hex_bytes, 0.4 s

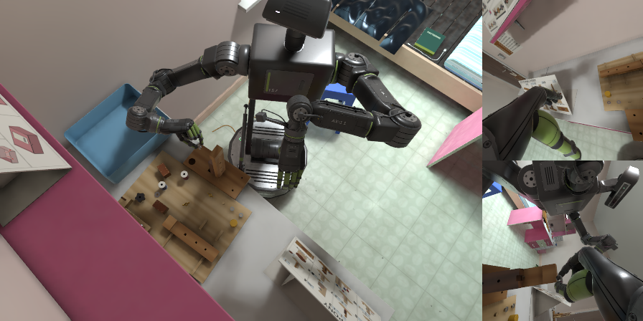R -147 988 445, 55 64 -53, 83 -38 41, 2, tips 15 35 124, 16 59 125, 7 45 63, -10 43 56, -22 41 51. L 138 909 323, 0 100 0, 11 0 99, 96, tips 15 12 123, 21 -106 124, 4 -106 125, -13 -107 122, -28 -104 102. Base. Camera 1261, 1 93 36, 100 -1 0

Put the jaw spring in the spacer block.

9417FC91876781B475FFF800800800800800800800800800800800800800800800800800800800800800000800800800800800800800800800800800800800800800800800800
